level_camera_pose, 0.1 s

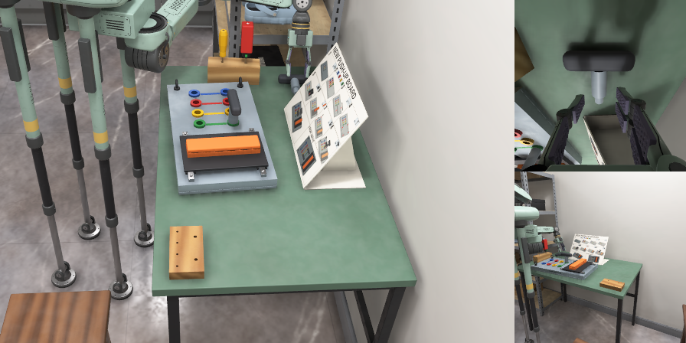R 215 1122 1912, 1 94 -34, 100 0 4, 52. Base. Camera 1197, 4 64 77, 100 -6 0
R554780728501594466600500504052 B500500500

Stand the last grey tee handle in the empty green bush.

R553788728501594465600500504052
